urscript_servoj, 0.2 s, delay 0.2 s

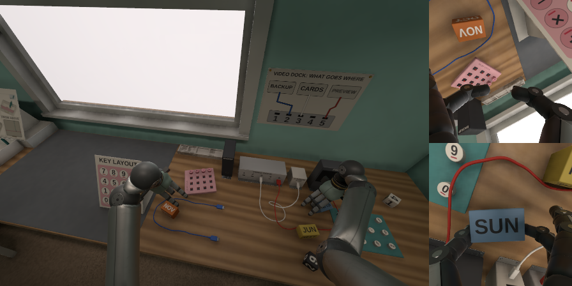R joints 25 9 44 69 -44 -104 -109, 504 -485 809, -7 9 -99, -34 93 11, 65, tips 0 -46 145, 23 79 144, 0 37 138, -23 78 145. L joints 2 -5 5 123 -49 -99 -92, 522 205 959, 48 7 -87, 57 73 37, 29, tips 0 24 129, 23 -101 131, 0 -22 131, -23 -103 129. Torso joints 823. Base. Head 0 44. Camera 136 -1 1554, 72 0 -70, 0 -100 0
servoj([0.4357, 0.1611, 0.7651, 1.2119, -0.7726, -1.8127, -1.9028]) # right
rq_move(123) # right
set_thumb([0.000, -0.046, 0.145]) # right
set_index([0.023, 0.079, 0.144]) # right
set_middle([0.000, 0.037, 0.138]) # right
set_ring([-0.023, 0.078, 0.145]) # right
servoj([0.0381, -0.0933, 0.0909, 2.1528, -0.8496, -1.7220, -1.5974]) # left
rq_move(196) # left
set_thumb([0.000, 0.024, 0.129]) # left
set_index([0.023, -0.101, 0.131]) # left
set_middle([0.000, -0.022, 0.131]) # left
set_ring([-0.023, -0.103, 0.129]) # left
set_torso([0.823])
set_base([0.000, 0.000, 0.0000])
set_head([0.0009, 0.7683])

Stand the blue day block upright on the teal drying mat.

servoj([0.5012, 0.0369, 1.1604, 1.3035, -0.9299, -1.7305, -2.1716]) # right
rq_move(153) # right
set_thumb([0.000, -0.039, 0.144]) # right
set_index([0.023, 0.078, 0.145]) # right
set_middle([0.000, 0.029, 0.136]) # right
servoj([0.0385, -0.0929, 0.0909, 2.1520, -0.8496, -1.7213, -1.5972]) # left
set_index([0.023, -0.103, 0.128]) # left
set_middle([0.000, -0.022, 0.130]) # left
set_head([0.0024, 0.7677])
